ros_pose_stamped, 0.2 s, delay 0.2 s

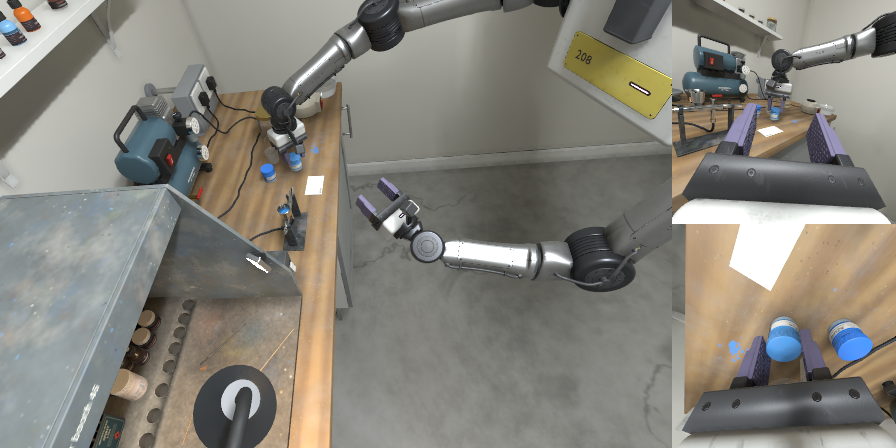R 647 -409 57, 0 0 -100, 95 31 0, 38. L 516 -106 125, 37 -86 34, -92 -39 0, 62. Base. Camera 707 407 731, -11 -61 -79, -94 33 -12
right_pose: {position: {x: 0.6473, y: -0.4088, z: 0.0572}, orientation: {x: 0.586, y: 0.810, z: 0.001, w: 0.002}}
right_gripper: {position: 0.0384}
left_pose: {position: {x: 0.5164, y: -0.1064, z: 0.1254}, orientation: {x: 0.477, y: -0.316, z: 0.685, w: 0.450}}
left_gripper: {position: 0.0621}
base: {forward: 0.0000, left: 0.0000, turn_left: 0.000}

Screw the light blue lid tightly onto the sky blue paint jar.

right_pose: {position: {x: 0.6474, y: -0.4089, z: 0.0505}, orientation: {x: 0.583, y: 0.813, z: 0.001, w: 0.002}}
right_gripper: {position: 0.0003}
left_pose: {position: {x: 0.5165, y: -0.1065, z: 0.1255}, orientation: {x: 0.477, y: -0.316, z: 0.685, w: 0.450}}
base: {forward: -0.0001, left: -0.0002, turn_left: 0.000}
